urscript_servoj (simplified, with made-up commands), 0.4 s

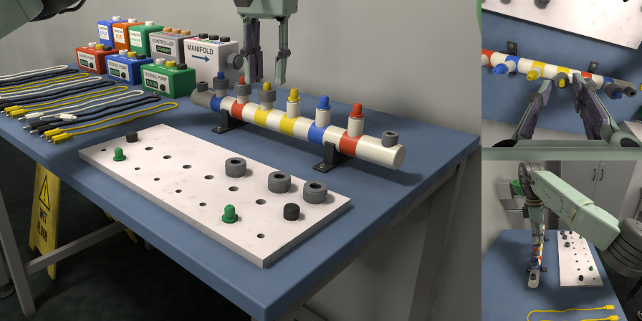R joints -32 105 78 81 77 104 113, 777 -105 921, 1 0 -100, -24 97 0, 37. Torso joints 550. Base. Camera 252 -593 1099, 62 66 -43, 72 -69 -2
servoj([-0.5506, 1.8370, 1.3573, 1.4120, 1.3363, 1.8117, 1.9755])
rq_move(177)
set_torso([0.550])
set_base([0.000, 0.000, 0.0000])

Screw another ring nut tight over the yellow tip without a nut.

servoj([-0.5885, 1.8739, 1.3786, 1.5698, 1.2661, 1.7543, 1.2709])
rq_move(164)
set_base([0.000, 0.000, 0.0002])
